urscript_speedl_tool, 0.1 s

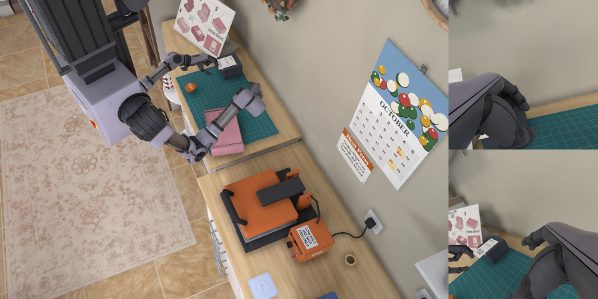R 58 1283 1178, -57 61 55, 71 3 71, 96, tips 16 -12 123, 26 104 125, 5 106 125, -11 40 66, -27 38 60. L -94 1365 1403, 61 78 -14, -72 48 -50, 28, tips 15 -25 124, 22 -68 125, 5 -68 125, -11 -40 66, -27 -38 59. Base. Camera 1497, -2 83 55, 100 3 0

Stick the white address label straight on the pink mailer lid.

speedl(in_tool([0.000, 0.000, 0.000, 0.00, 0.00, 0.00]), a=5) # right
rq_move(0) # right
set_thumb([0.000, 0.000, 0.000]) # right
set_index([0.000, 0.000, 0.000]) # right
set_middle([0.000, 0.000, 0.000]) # right
set_ring([0.000, 0.000, 0.000]) # right
set_little([0.000, 0.000, 0.000]) # right
speedl(in_tool([-0.117, 0.007, -0.006, 0.45, -0.46, 0.39]), a=5) # left
rq_move(180) # left
set_thumb([0.000, 0.000, 0.000]) # left
set_index([0.000, 0.000, 0.000]) # left
set_middle([0.000, 0.000, 0.000]) # left
set_ring([0.000, 0.000, 0.000]) # left
set_little([0.000, 0.000, 0.000]) # left
set_base([0.000, 0.000, 0.00])
